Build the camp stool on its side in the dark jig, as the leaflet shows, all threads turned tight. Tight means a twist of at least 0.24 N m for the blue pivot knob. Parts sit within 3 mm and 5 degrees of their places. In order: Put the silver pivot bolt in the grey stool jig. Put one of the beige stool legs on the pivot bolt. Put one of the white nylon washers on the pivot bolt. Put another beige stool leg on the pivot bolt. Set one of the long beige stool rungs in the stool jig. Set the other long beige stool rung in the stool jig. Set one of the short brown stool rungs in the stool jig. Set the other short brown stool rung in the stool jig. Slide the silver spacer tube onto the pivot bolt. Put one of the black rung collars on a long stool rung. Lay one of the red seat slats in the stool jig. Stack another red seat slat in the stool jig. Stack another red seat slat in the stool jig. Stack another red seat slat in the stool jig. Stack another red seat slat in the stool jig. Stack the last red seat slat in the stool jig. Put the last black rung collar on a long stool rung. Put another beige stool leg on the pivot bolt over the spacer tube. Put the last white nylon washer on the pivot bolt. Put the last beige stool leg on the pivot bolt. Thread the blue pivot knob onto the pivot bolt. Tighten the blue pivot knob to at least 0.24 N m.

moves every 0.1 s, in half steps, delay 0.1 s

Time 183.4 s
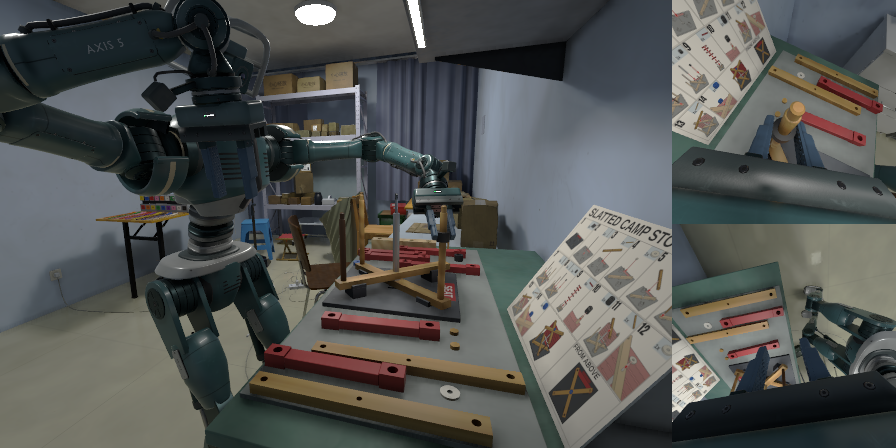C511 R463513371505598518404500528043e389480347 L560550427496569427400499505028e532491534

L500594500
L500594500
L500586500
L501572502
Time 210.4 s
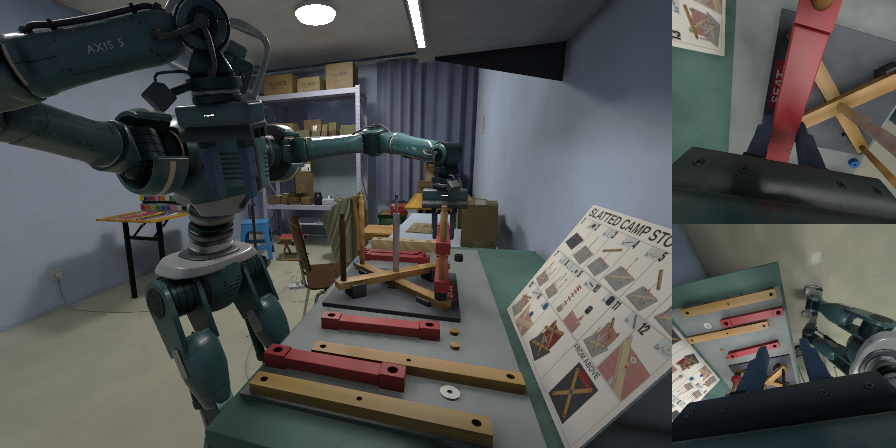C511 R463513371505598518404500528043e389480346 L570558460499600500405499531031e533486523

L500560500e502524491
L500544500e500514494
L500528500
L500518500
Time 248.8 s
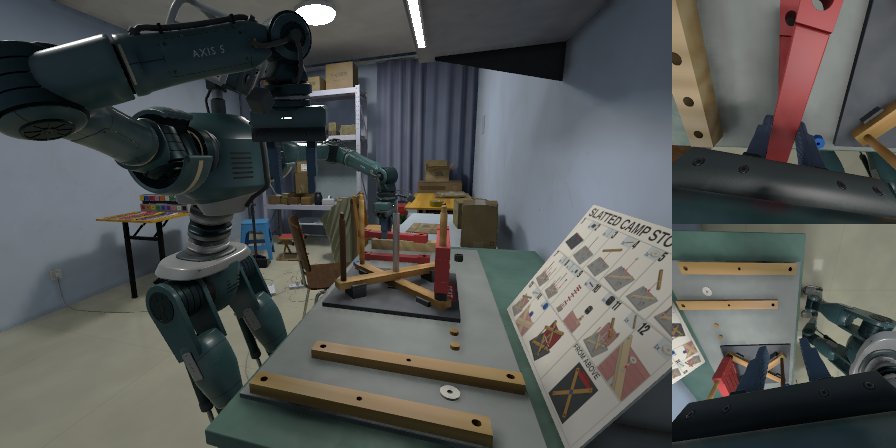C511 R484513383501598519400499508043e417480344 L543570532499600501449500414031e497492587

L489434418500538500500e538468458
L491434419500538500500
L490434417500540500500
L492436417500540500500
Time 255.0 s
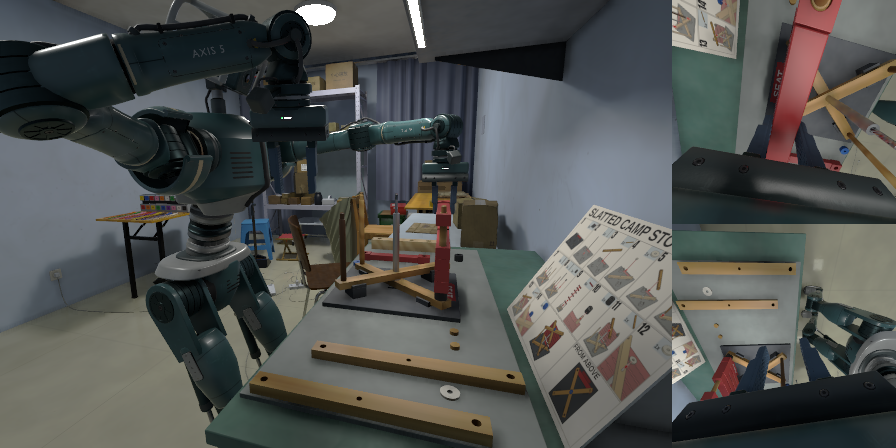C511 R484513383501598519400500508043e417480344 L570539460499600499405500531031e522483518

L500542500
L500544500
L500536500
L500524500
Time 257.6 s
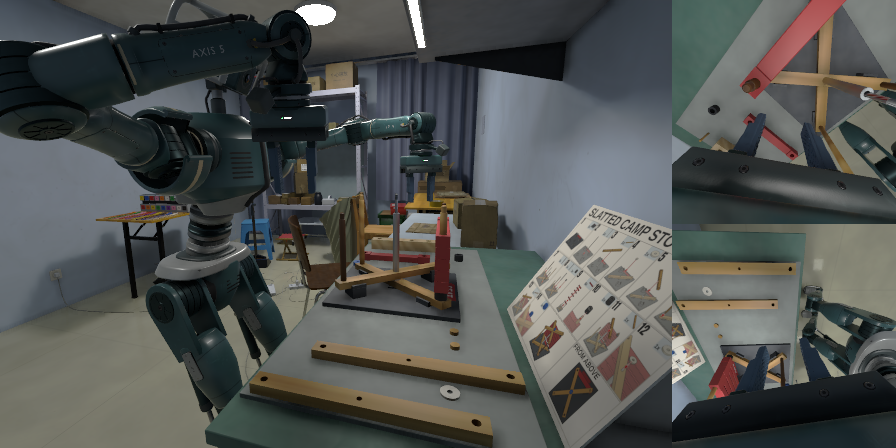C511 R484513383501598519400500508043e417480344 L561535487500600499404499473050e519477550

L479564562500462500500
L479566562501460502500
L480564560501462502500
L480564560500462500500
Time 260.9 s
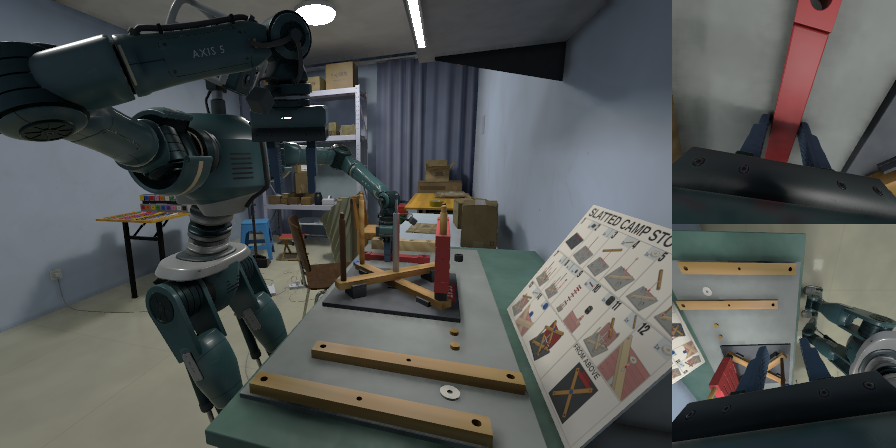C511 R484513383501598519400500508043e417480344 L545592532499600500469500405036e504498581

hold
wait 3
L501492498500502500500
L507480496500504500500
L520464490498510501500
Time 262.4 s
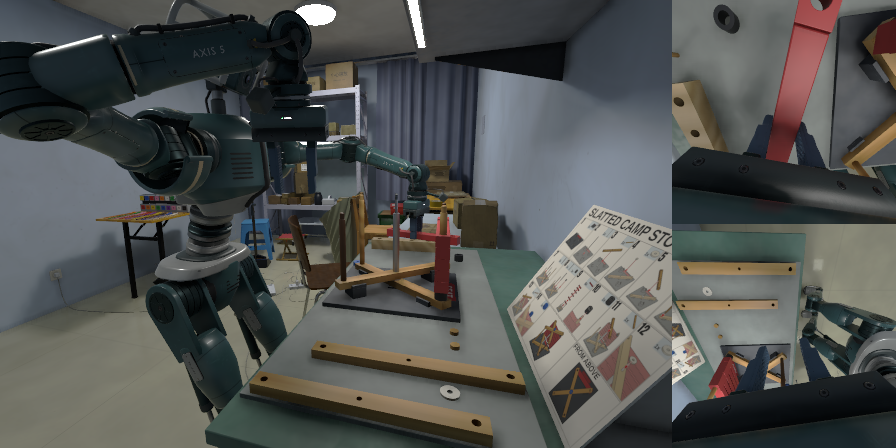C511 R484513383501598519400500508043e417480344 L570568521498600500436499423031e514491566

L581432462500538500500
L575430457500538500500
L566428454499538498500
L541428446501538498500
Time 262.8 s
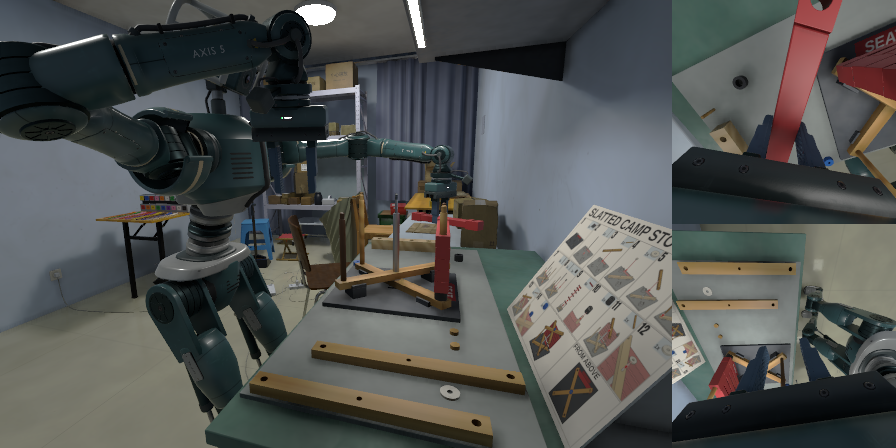C511 R484513383501598519400500508043e417480344 L587554512498600500418498443031e522489547

L515428437501538498500
L488430431499538498500
L472430425499538498500
L462438419500538500500
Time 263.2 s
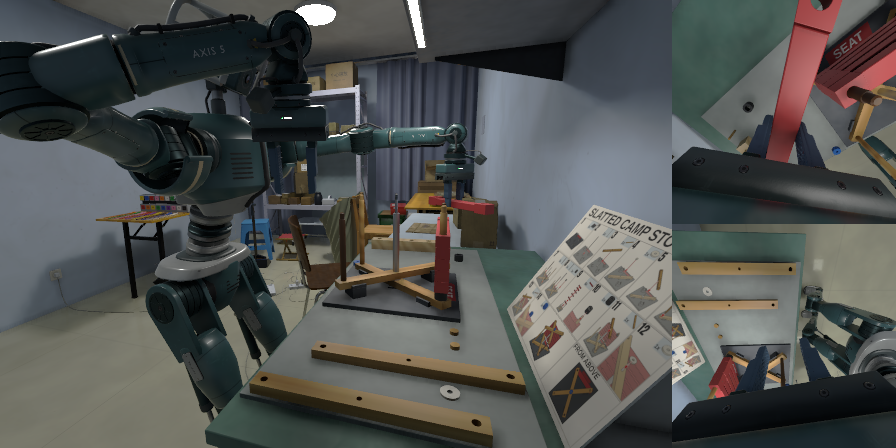C511 R484513383501598519400500508043e417480344 L591539499499600500405499468031e523484531

L458450419500538500500
L457462417500538500500
L457470417500538500500
L458478419500538500500
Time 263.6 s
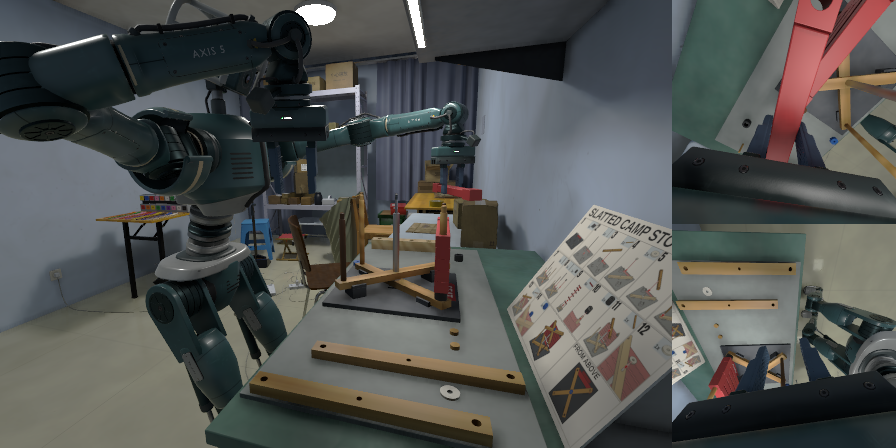C511 R484513383501598519400499508043e417480344 L582528482500600501400500496031e522478526

L458482421500536500500
L464490433500530500500
L472498446498524501500e495492470
L483502463498516501500
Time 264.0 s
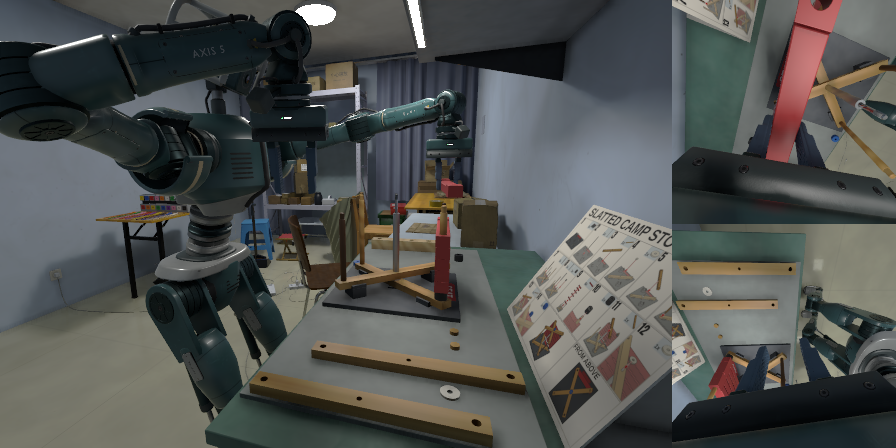C511 R484513383501598519400500508043e417480344 L574524465500600501402499522031e521476518

L489504478500510500500
L495502491500504500500
hold
hold
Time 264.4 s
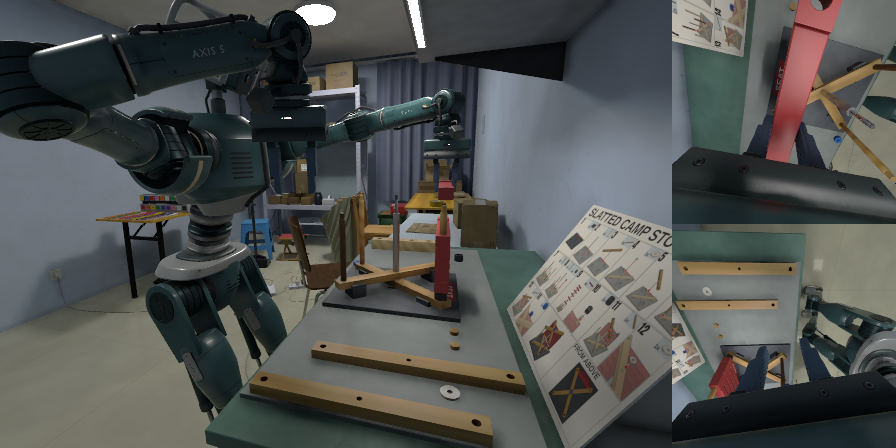C511 R484513383501598519400500508043e417480344 L571525460500600501405499530031e520475515

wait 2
L499508498499502502500
L497518497
L498530499
L498536501
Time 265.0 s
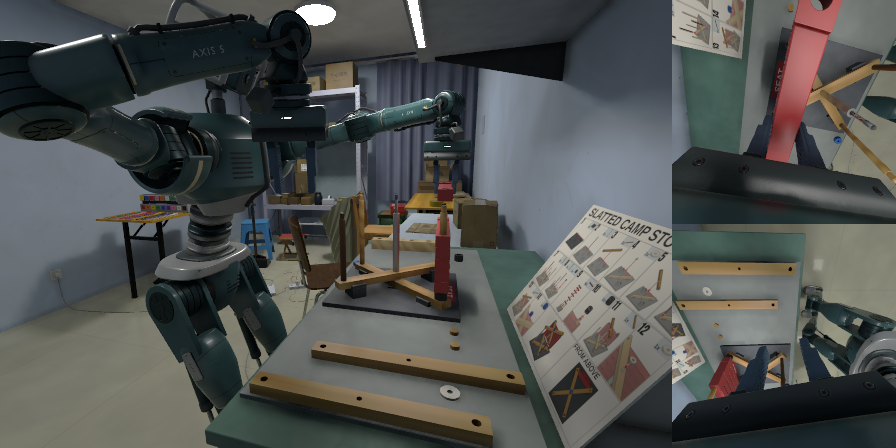C511 R484513383501598519400500508043e417480344 L571526460498600500405498531031e520476515

L500532500
L500528500
L500528500
L501530502
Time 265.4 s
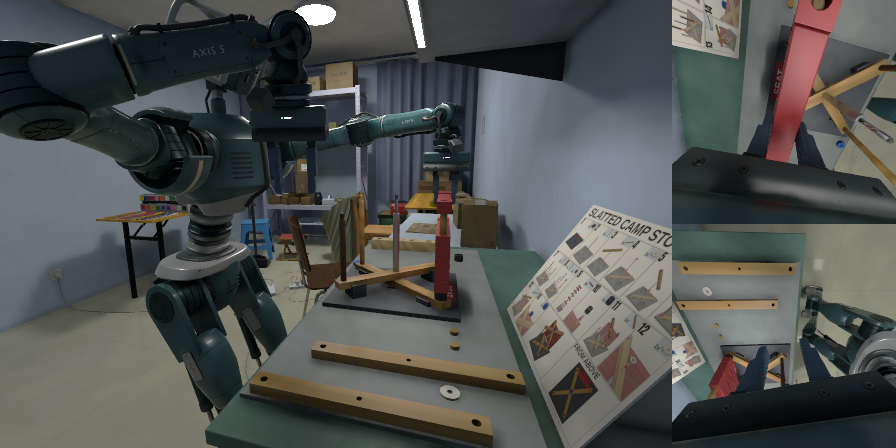C511 R484513383501598519400500508043e417480344 L571533460498600500405498531031e521479516

L500526500
L500518500
L500508500
hold
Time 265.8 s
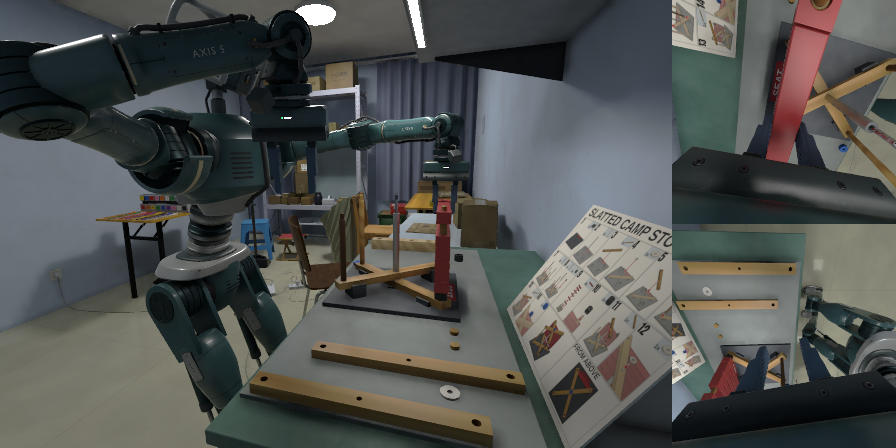C511 R484513383501598519400500508043e417480344 L571539460498600500405498531031e522482516

hold
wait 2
L500506500
L500514500
L499520498
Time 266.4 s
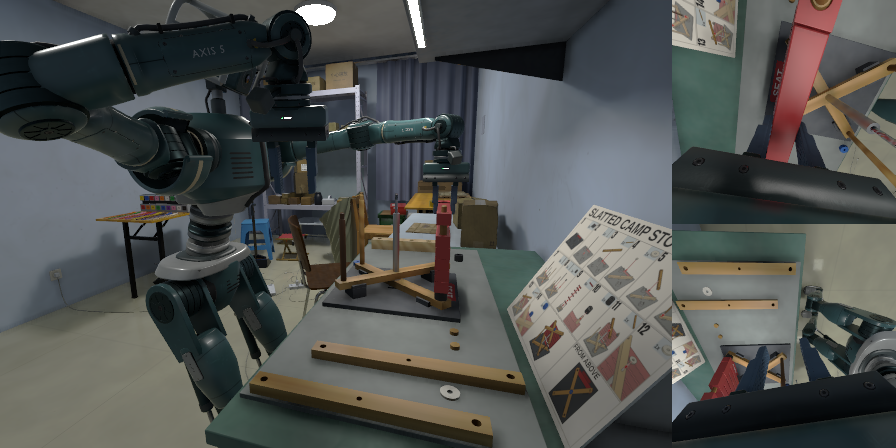C511 R484513383501598519400500508043e417480344 L571539460498600500405499531031e522482516

L499522498
L498520499
L500514500
L500506500
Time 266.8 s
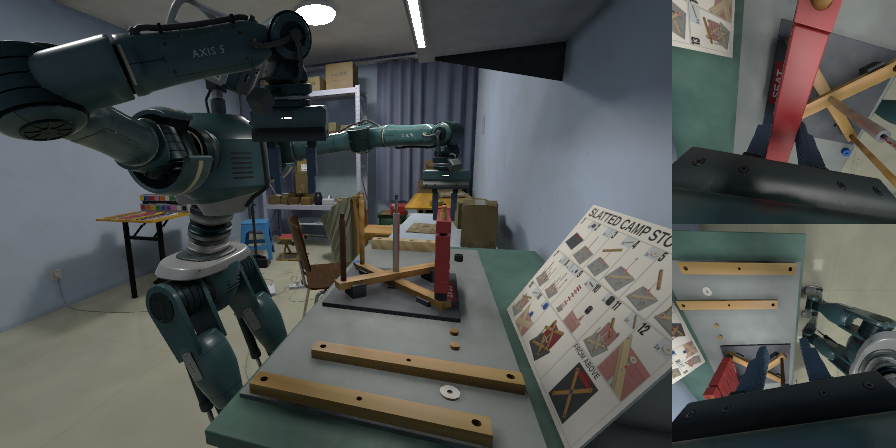C511 R484513383501598519400500508043e417480344 L570544460498600500405498531031e522484516

L500502500500500500512
hold
hold
hold
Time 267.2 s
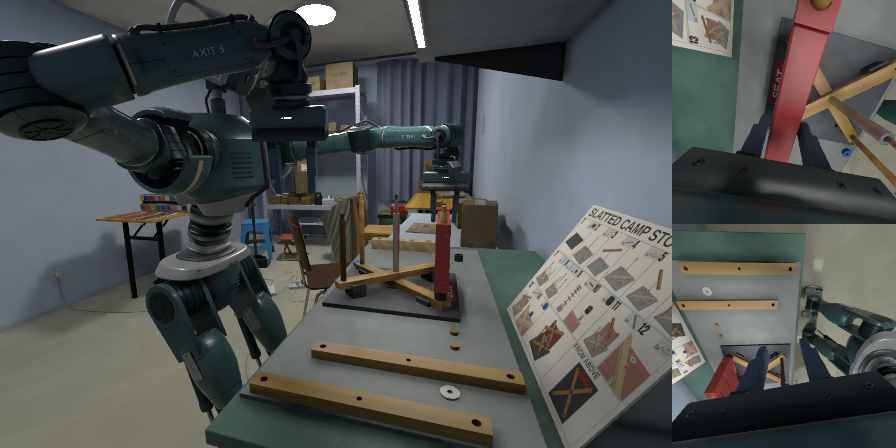C511 R484513383501598519400500508043e417480344 L570545460499600500405499531043e522484516

hold
hold
L501492502
L504482505498496501500
L506466515496490501500
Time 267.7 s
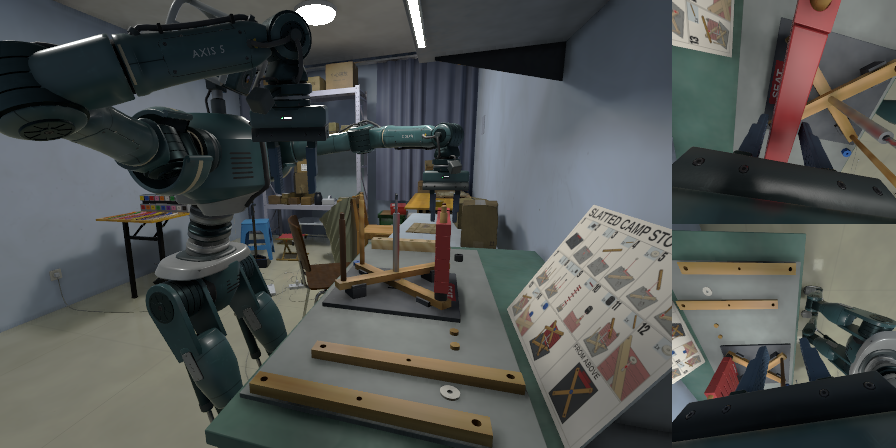C511 R484513383501598519400500508043e417480344 L570544460498600500405498531043e522484517

L511456524492484502500
L516456535490476503500
L523464543488470503505
L526468547486466502500
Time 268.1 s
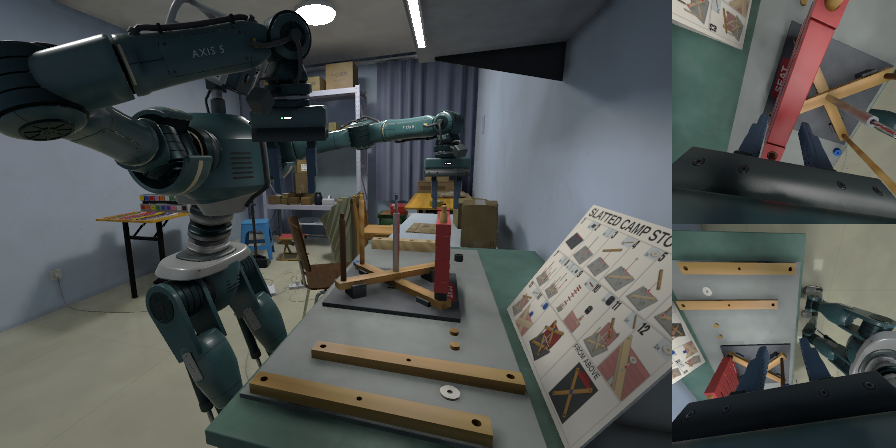C511 R484513383501598519400500508043e417480344 L573535466497600494402498517043e523481522

L527474548484466501500
L527480550483466499500
L527486550485464498500
L529492550485464498500
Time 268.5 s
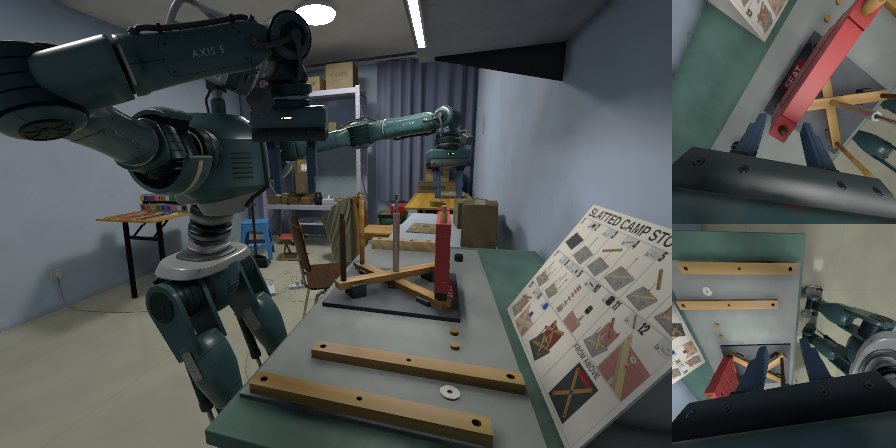C511 R484513383501598519400500508043e417480344 L579530476500598482400499492048e522480534

L529498548485466498500
L529506550486466496500
L529514550486466496500
L530530552486466494500e490514553
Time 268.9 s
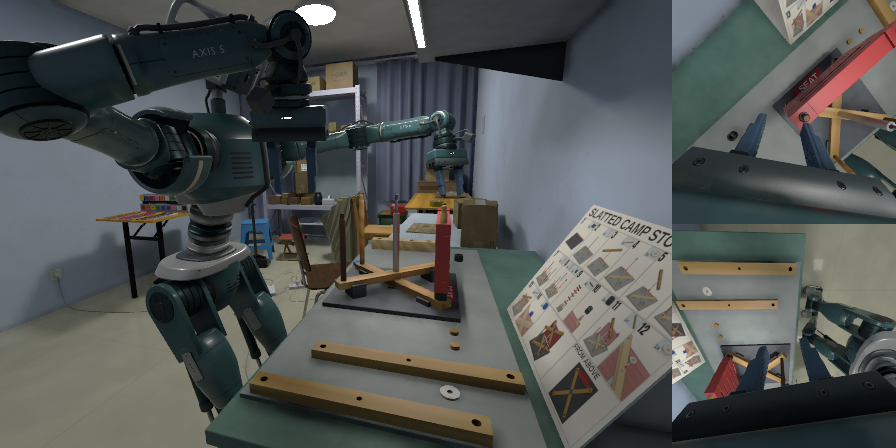C511 R484513383501598519400500508043e417480344 L585530486509596473406499467048e521481545

L532548551486466494500e486516552
L532562551488464493500e487526548
L532570551487464491500
L532574553488466489500
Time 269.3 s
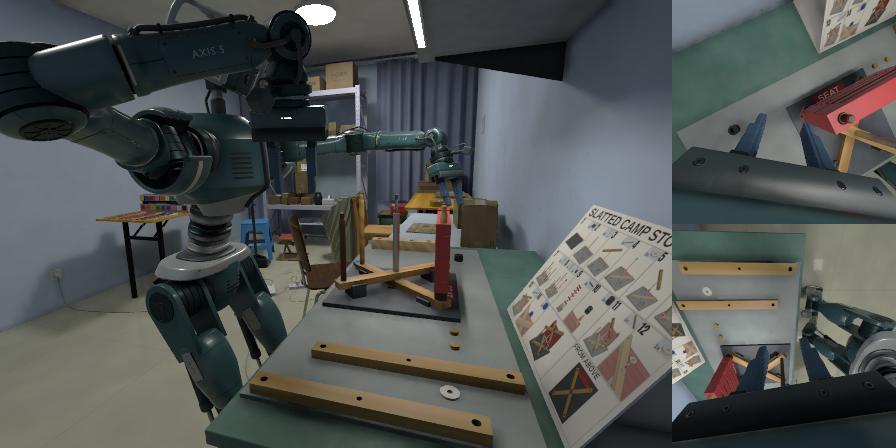C511 R484513383501598519400500508043e417480344 L592541497521592468417499444048e518485556

L532576553488466489500
L532576553489466491500
L533576555490464488500
L533574555492464488500
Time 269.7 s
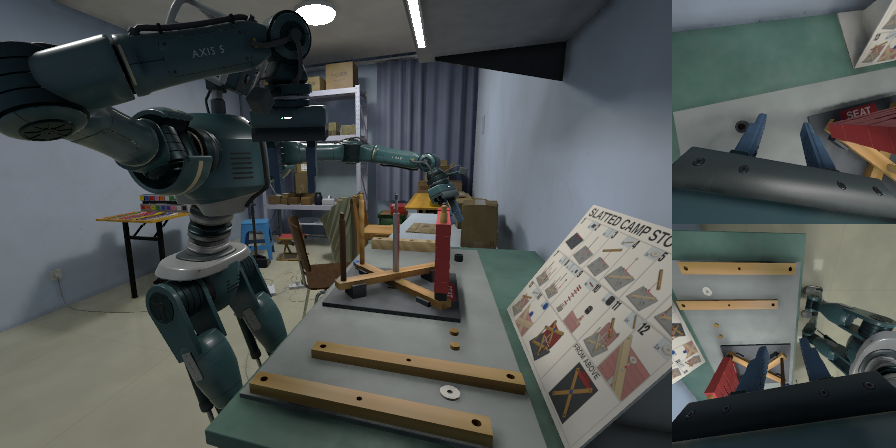C511 R484513383501598519400500508043e417480344 L599557509536587467434499425048e516493564

L531574556492466488500
L531574556492466488500
L530570552494466487500
L526560545496472487500
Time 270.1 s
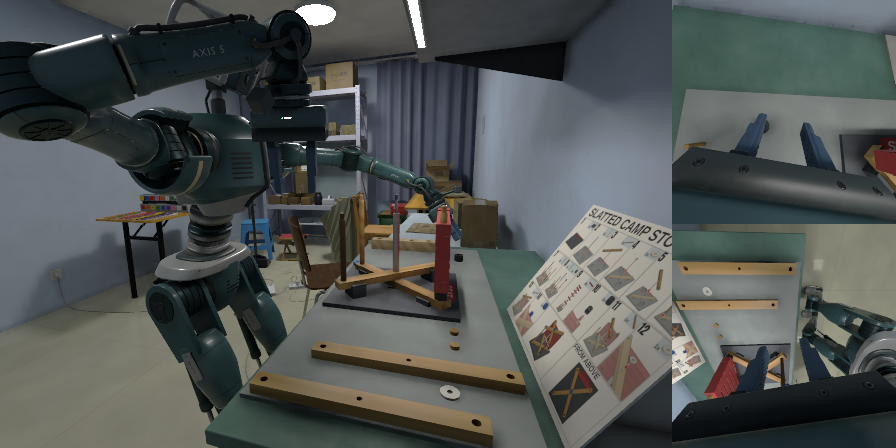C511 R484513383501598519400500508043e417480344 L605573521551582474455500411048e514500567

L520550534497478490500
L513538523498486494500
L508524514499492496500
L504510507
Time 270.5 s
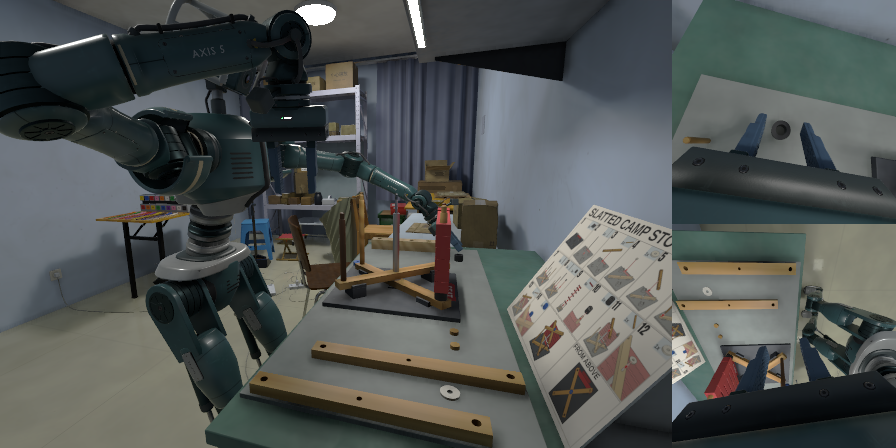C511 R484513383501598519400500508043e417480344 L608583527560578480468500405048e514505565

hold
hold
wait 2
L499504498
L501510496
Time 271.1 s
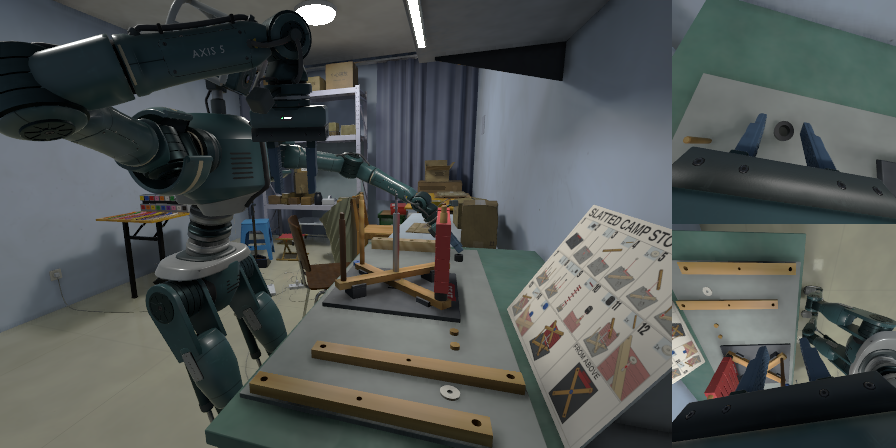C511 R484513383501598519400500508043e417480344 L609583528560577480469500405048e514506565

L500520494
L500526494
L501530496
L500528500
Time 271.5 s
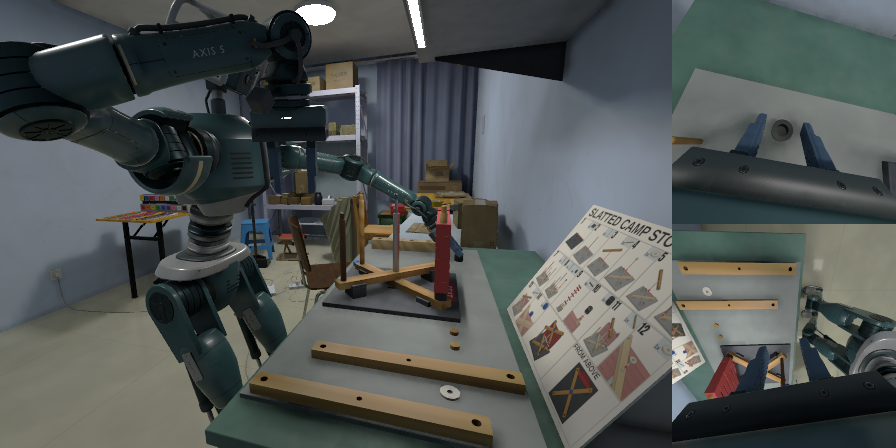C511 R484513383501598519400500508043e417480344 L609588527560577480469500405048e515508563

L500520500
L501512502
L500504500
L500502500
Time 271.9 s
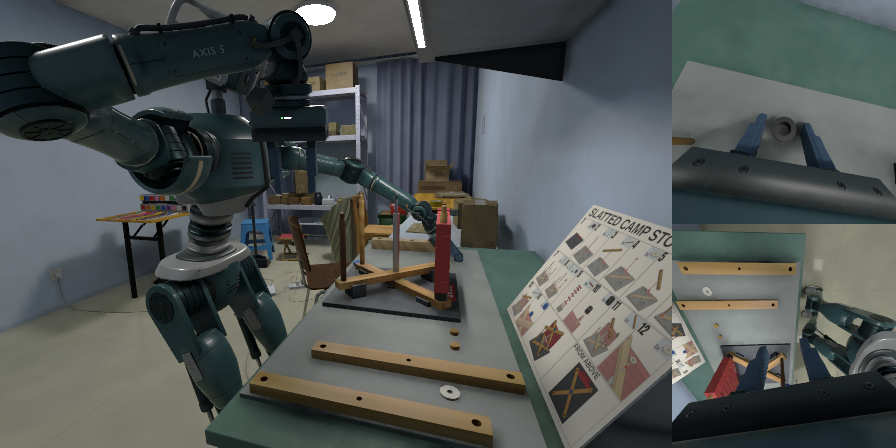C511 R484513383501598519400500508043e417480344 L609592526560577480469500405048e515511561

hold
L500500500500500500460
L500500500500500500460
L500500500500500500460
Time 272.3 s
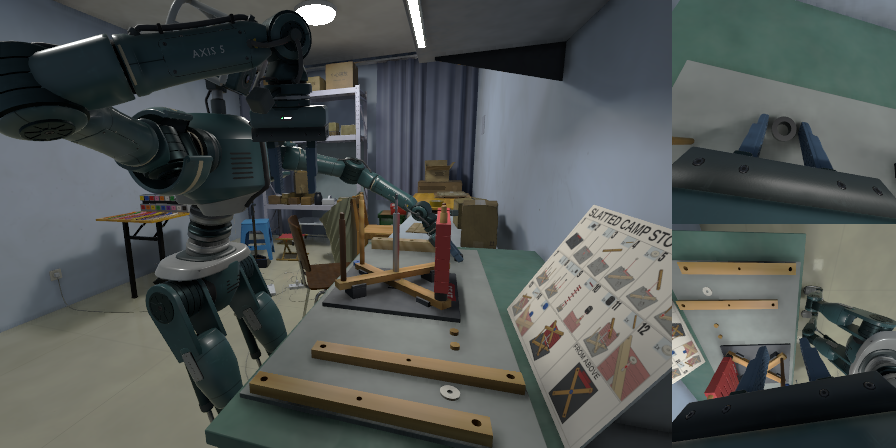C511 R484513383501598519400500508043e417480344 L609592526560577480469500405038e515511561

L500500500500500500466
hold
hold
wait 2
R500500500499520504500 L499492498e504488499
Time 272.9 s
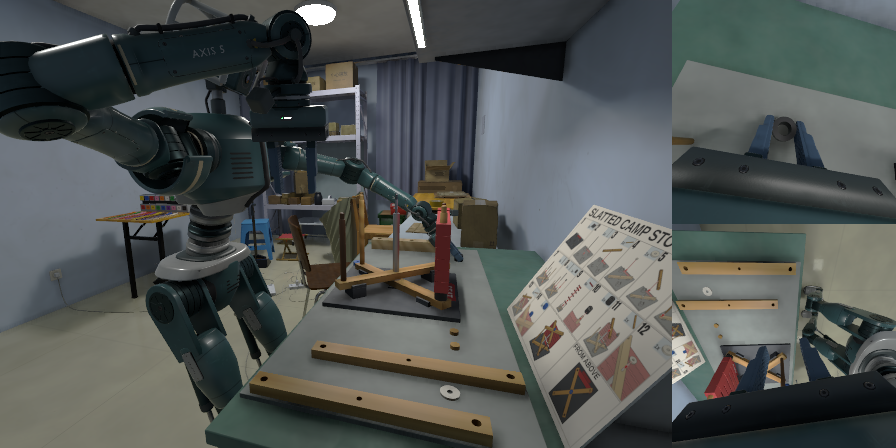C511 R484513383501598519400500508043e417480344 L609592526560577480469500405029e515511561

R500500500500540508500 L496480495
R500500500500560513500 L494460485
R500500500500572515500 L488444474500502500500
R500500500500578515500 L482426459500504500500
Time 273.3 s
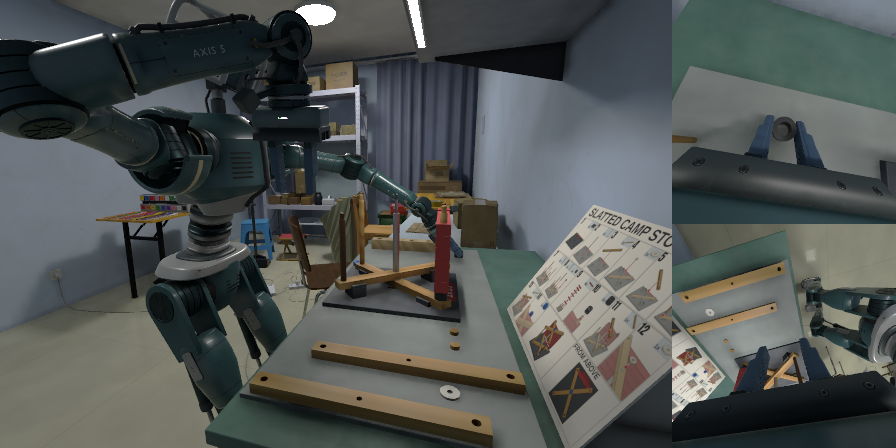C511 R484513383501598519409493540043e417480344 L608586524560577480468500405029e515507562

R500500500500576515500 L475418449500504500500
R500500500500566513500e496492501 L471410442500504500500
R500500500501552510500 L470408440500504500500
R500500500502530506500 L472408439501506502500
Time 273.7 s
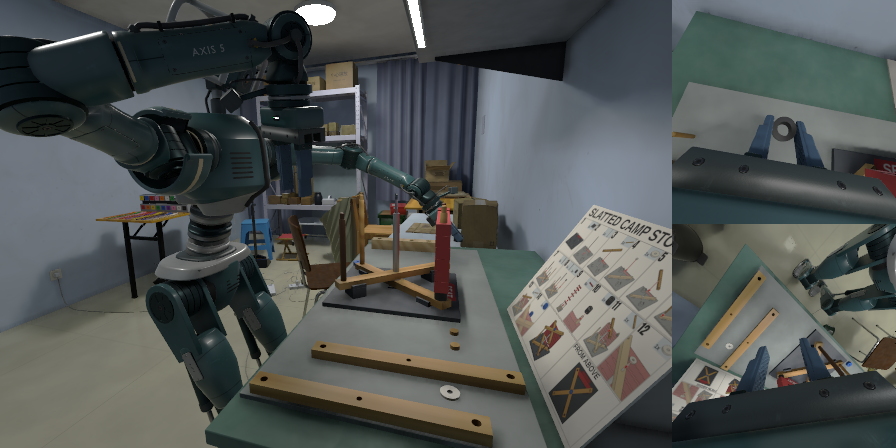C511 R484513383501598519441486579043e417479344 L603568513560577478466500406029e514498566

R500500500 L472410439501506502500
L472410439e500454494
L470410440500504500500
L469410438500506500500
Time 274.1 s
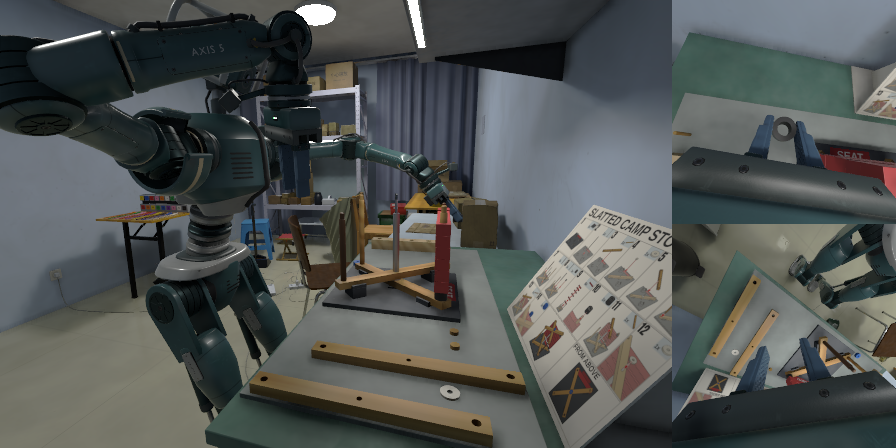C511 R484513383501598519449484584043e416479344 L597549500559577477463500407029e514489566

L468414434500506500500
L466426425500506500500
L460440414500506500500
L456460407500508500500e515470452
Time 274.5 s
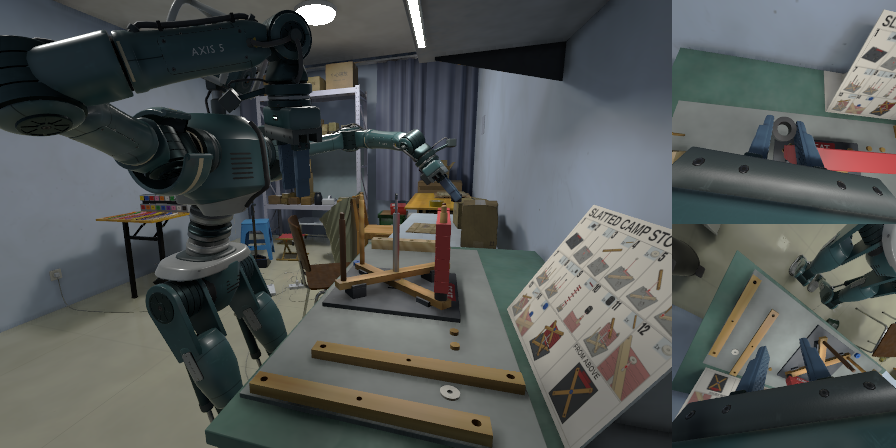C511 R484513383501598519448484584043e416479344 L590531485558577474459500409029e515481562

L455474403498508501500e516476447
L451484398498508501500e518482439
L451488398500508500500e516484433
L451490398500508500500e514484427
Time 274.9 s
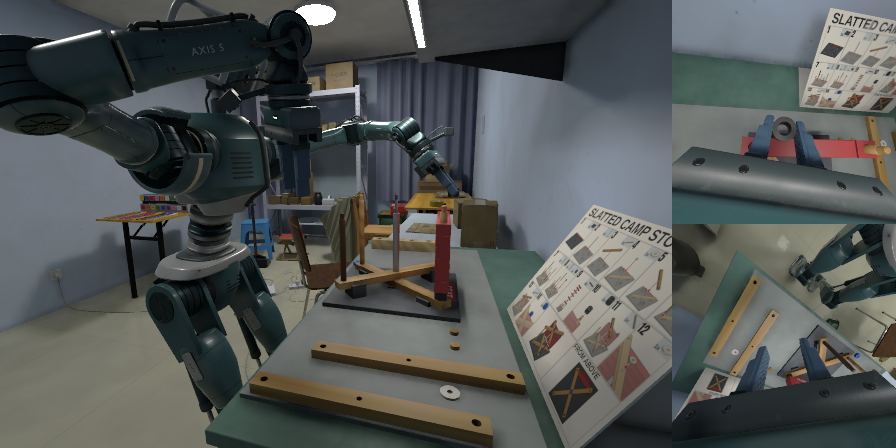C511 R484513383501598519448484584043e416479344 L580526464556577470454500411029e518476551

L452490399500508500500
L452490399500508500500
L453490403500508500500
L461492418498506501500
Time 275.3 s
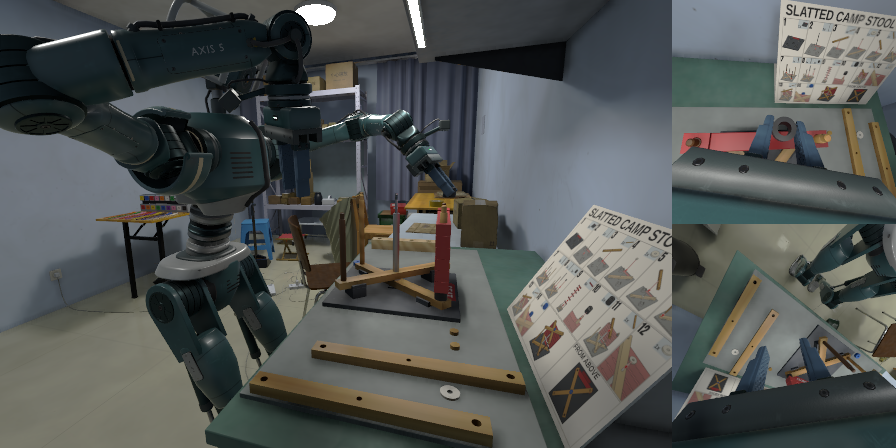C511 R484513383501598519448484584043e416479344 L570524443554577468449500414029e521473535

L468496432498506501500
L479500456
L488502472
L494502487
